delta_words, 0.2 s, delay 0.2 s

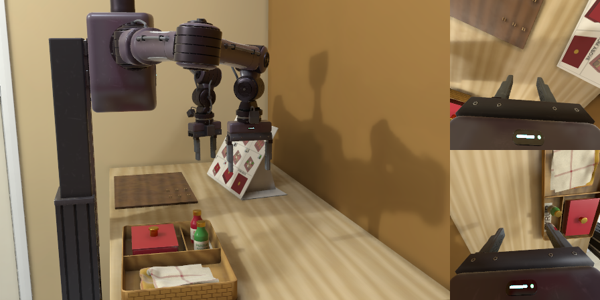R 61 320 1350, 0 100 0, -98 0 -18, 90. L -74 387 1800, 1 100 0, 86 -1 52, 50. Base. Camera 573, 0 20 98, 100 1 0

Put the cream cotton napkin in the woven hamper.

done
